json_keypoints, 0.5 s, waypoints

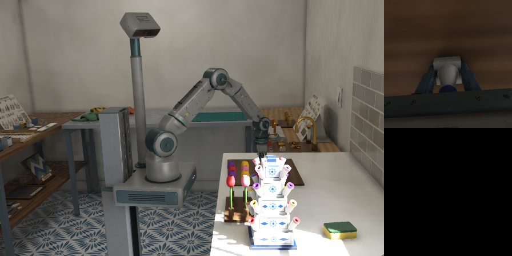R 481 347 942, -1 0 -100, 10 -100 0, 43. Base. Camera 520 -1629 1608, -19 96 -23, 98 18 -4
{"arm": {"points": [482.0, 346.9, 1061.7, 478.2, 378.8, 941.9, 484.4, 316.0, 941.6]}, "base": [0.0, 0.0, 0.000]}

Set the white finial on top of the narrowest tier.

{"arm": {"points": [483.2, 339.2, 1081.4, 480.0, 366.2, 961.5, 485.2, 313.3, 961.3]}, "base": [-0.1, 0.0, 0.001]}
